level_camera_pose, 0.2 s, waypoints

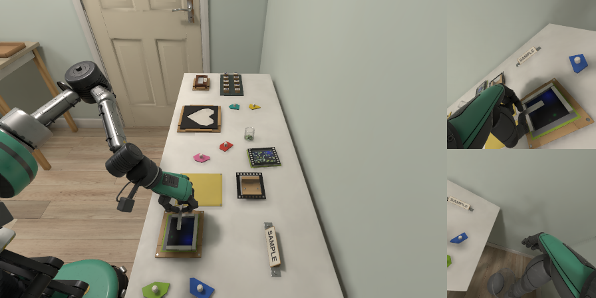R -160 366 8, 0 100 -1, 95 0 -30, 96, tips 15 -12 123, 21 106 124, 4 106 125, -13 107 122, -28 104 102. L -110 570 360, 1 100 1, -100 1 -6, 0, tips 17 -35 107, 19 -55 108, 6 -45 67, -10 -42 59, -22 -40 54. Base. Camera 1410, 1 68 73, 100 -1 0
R460592252500600499595500470096t500500500i500500500m500500500r500500500l500500500 L473643340501600501400501494000t500500500i500500500m500500500r500500500l500500500 B500500500

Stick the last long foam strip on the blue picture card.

L466644333500600500400500494000t500497498i501503498r500501501l501500500
